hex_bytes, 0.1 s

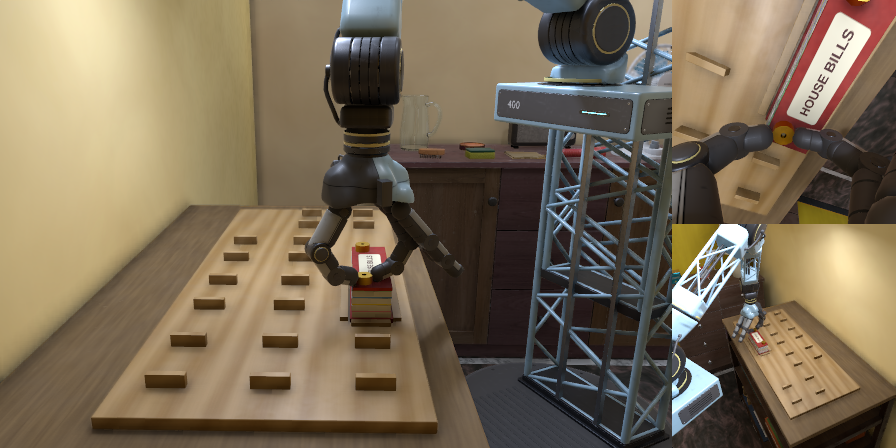R 39 296 728, 0 100 1, 94 0 35, 19, tips 0 -23 158, 30 124 157, 0 19 160, -30 123 159. Base. Camera 367, 0 28 96, 100 0 0

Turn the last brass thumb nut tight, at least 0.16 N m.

800800800800800800FED8008567D18007DA81E8007897B28007D482B800800800
